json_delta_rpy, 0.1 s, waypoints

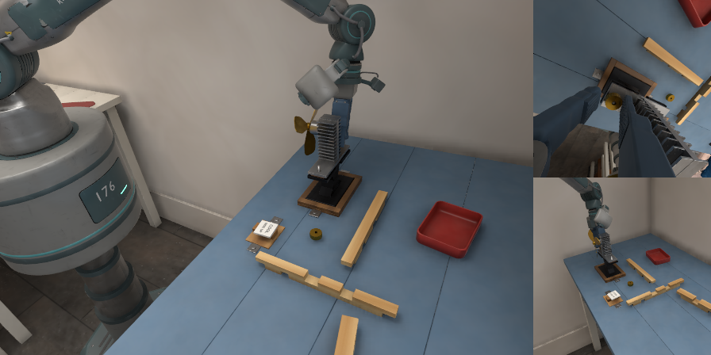R 665 205 923, -9 -23 -97, -7 -97 23, 34. Base. Camera 733 -509 1340, -28 77 -58, 96 25 -12

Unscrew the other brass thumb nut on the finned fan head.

{"arm": {"position": {"x": -1.0, "y": 0.3, "z": 4.9}, "rotation": {"roll": 0.0, "pitch": 0.0, "yaw": -9.8}}, "base": {"forward": 0.8, "left": 0.1, "turn_left": 0.0}}
